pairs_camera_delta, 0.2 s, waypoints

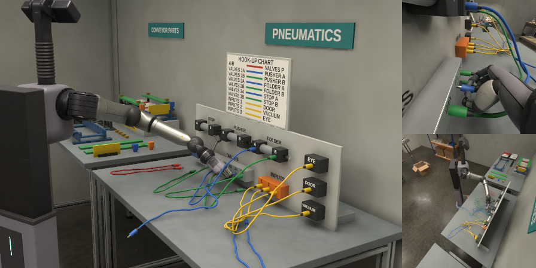R 127 172 1858, 68 66 34, 23 24 -94, 1, tips 9 29 90, 16 47 92, 6 38 53, -9 36 47. Base. Camera 1488, 1 -97 -23

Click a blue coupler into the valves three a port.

position x=+4 y=-8 z=+6 rotation rx=+0.2 ry=+0.0 rz=-0.5 grip=-1 thumb thumb_x=+10 thumb_y=+25 thumb_z=-18 index index_x=+6 index_y=-24 index_z=-20 middle middle_x=+0 middle_y=+0 middle_z=+0 ring ring_x=+0 ring_y=-1 ring_z=+0 | base forward=+0 left=+0 turn_left=+0.0
